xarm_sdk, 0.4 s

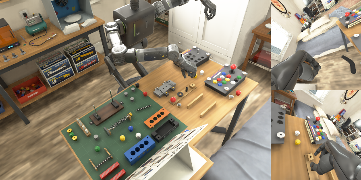R 631 -74 891, 1 0 -100, 70 71 1, 14, tips 15 26 124, 16 67 125, 6 43 75, -10 40 66, -21 39 59. L 369 462 993, 0 -1 -100, -95 -31 0, 0, tips 12 -44 121, 24 -47 125, 7 -54 126, -10 -42 61, -22 -40 55. Base. Camera 1192 -866 1735, -59 40 -70, 63 77 -10
right.set_servo_cartesian([630.6, -74.3, 891.1, 179.6, 0.2, 135.2])
right.set_gripper_position(123)
right.move_thumb(15.3, 26.2, 124.0)
right.move_index(15.6, 66.9, 125.3)
right.move_middle(6.5, 43.3, 74.5)
right.move_ring(-9.9, 40.4, 66.1)
right.move_little(-21.0, 39.4, 59.4)
left.set_servo_cartesian([369.2, 462.3, 993.1, -179.8, -0.4, -72.2])
left.set_gripper_position(0)
left.move_thumb(12.3, -44.3, 121.0)
left.move_index(23.7, -47.4, 124.7)
left.move_middle(6.5, -53.6, 126.2)
left.move_ring(-10.1, -41.7, 60.8)
left.move_little(-21.7, -40.2, 55.0)
base.move(0.0, 0.0, 0.0)

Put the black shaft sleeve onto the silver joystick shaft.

right.set_servo_cartesian([657.4, -115.1, 879.2, 180.4, 0.1, 135.2])
right.set_gripper_position(124)
right.move_thumb(15.4, 26.4, 123.9)
right.move_index(15.5, 67.1, 125.2)
right.move_middle(6.5, 43.3, 74.6)
right.move_ring(-9.9, 40.6, 66.0)
right.move_little(-20.7, 39.4, 59.4)
left.set_servo_cartesian([369.0, 462.2, 992.8, -179.9, -0.4, -72.2])
left.set_gripper_position(4)
left.move_thumb(12.4, -42.9, 121.1)
left.move_index(23.5, -46.9, 125.0)
left.move_middle(6.1, -50.7, 124.4)
left.move_little(-21.0, -40.2, 54.2)
base.move(0.0, 0.1, 0.0)
